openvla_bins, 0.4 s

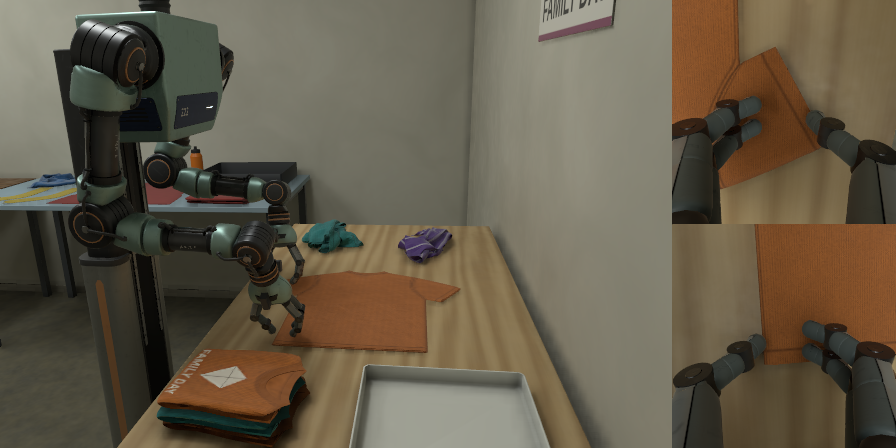R -117 226 1145, 17 80 58, 98 -8 -18, 32, tips 0 -25 146, 12 24 147, -12 24 147. L -144 149 1430, 7 100 1, -98 7 18, 40, tips 0 29 146, 12 -28 147, -12 -28 147. Base. Camera 565, -3 -96 -28

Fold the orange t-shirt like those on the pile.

128 137 129 129 129 123 64 128 128 128 128 128 128 128 128 128 128 134 130 127 128 126 81 128 128 128 128 128 128 128 128 128 128 128 128
